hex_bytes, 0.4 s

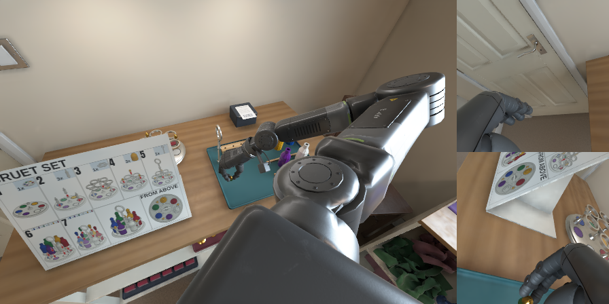R 20 539 373, 1 100 0, -100 1 1, 7, tips 15 34 124, 24 55 126, 6 56 125, -9 40 60, -21 40 55. L -579 145 79, 0 100 0, 81 0 -59, 96, tips 15 12 123, 21 -106 124, 4 -106 125, -13 -107 122, -28 -104 102. Base. Head -54 46. Camera 603, 2 73 68, 100 -2 0

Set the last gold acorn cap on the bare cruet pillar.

6F3B7A5F97F9800668FFF8008008008008008008008008007FB8057E07FC8107E47FF80A7FC800800800000800800800800800800800800800800800800800800800800800800800800
